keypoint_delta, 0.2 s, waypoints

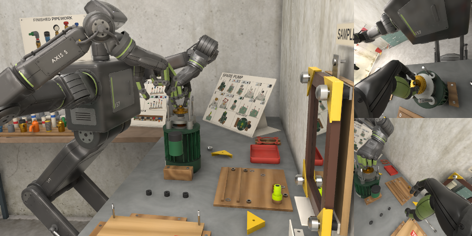R -59 142 827, 10 97 23, 96 -15 23, 43, tips 15 18 124, 24 75 125, 6 76 126, -10 40 66, -22 40 60. L 1 238 1112, 1 100 1, 93 -1 36, 9, tips 15 -30 125, 16 -64 126, 6 -44 71, -10 -40 63, -21 -39 58. Base. Camera 487, -1 25 97, 100 5 0

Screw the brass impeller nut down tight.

R499501500505499500497500497t499500500i500500500r500501500l500500500 L499500501484499510515499488t500500500i500501500m500500502r500500503l500500501 B500500500
